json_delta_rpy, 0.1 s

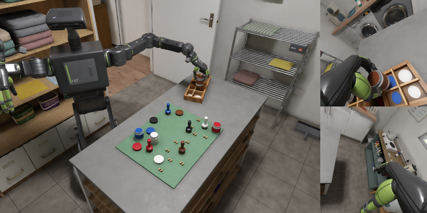R 410 -270 381, 0 0 -100, 100 0 0, 96, tips 15 -12 123, 21 106 124, 4 106 125, -13 107 122, -28 104 102. L 138 751 127, 0 1 -100, -56 -83 -1, 43, tips 15 -17 124, 24 -75 125, 6 -74 125, -10 -42 56, -22 -42 51. Base. Camera 1272 53 908, -74 26 -62, 34 94 0

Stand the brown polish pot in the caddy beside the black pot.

{"left": {"position": {"x": -16.0, "y": 15.3, "z": -1.4}, "rotation": {"roll": -0.1, "pitch": -0.1, "yaw": 1.1}, "grip": 0.29}}
